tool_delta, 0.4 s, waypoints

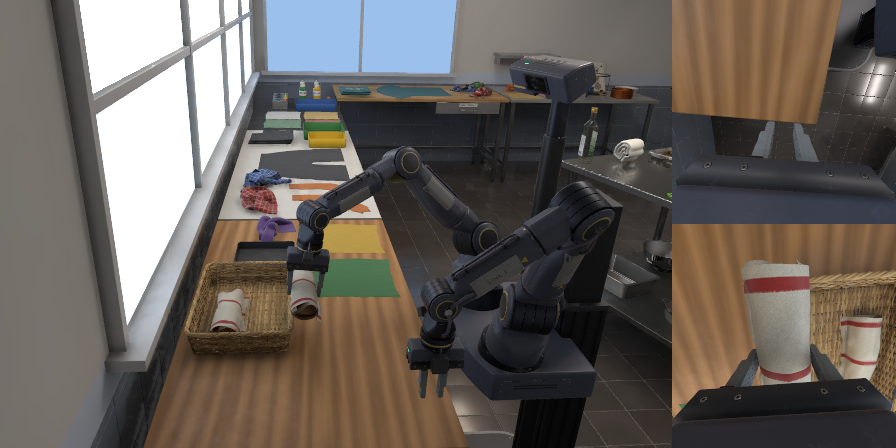R -71 760 1325, -11 99 0, -99 -11 -8, 69. L 219 782 949, 0 100 0, 100 0 8, 26. Base. Camera 905, 1 39 92, 100 -2 0

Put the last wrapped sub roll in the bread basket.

R455550505497500500497 L500500500
